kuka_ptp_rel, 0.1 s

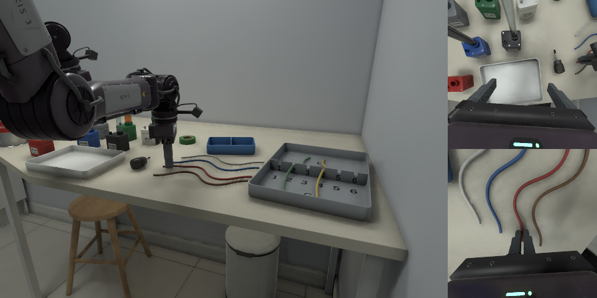R joints 16 -6 -22 74 17 -91 59, 515 -74 841, 1 -1 -100, -80 -60 0, 5. L joints -7 -1 -8 122 -19 -102 26, 431 151 972, 24 0 -97, 0 -100 0, 110. Torso joints 843. Camera -18 -581 1123, 81 49 -32, 52 -85 0

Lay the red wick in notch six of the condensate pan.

R: PTP_REL {A1 -0.11, A2 1.10, A3 -0.69, A4 2.11, A5 0.07, A6 -0.96, A7 -0.16}
R: GRIP(0.0)
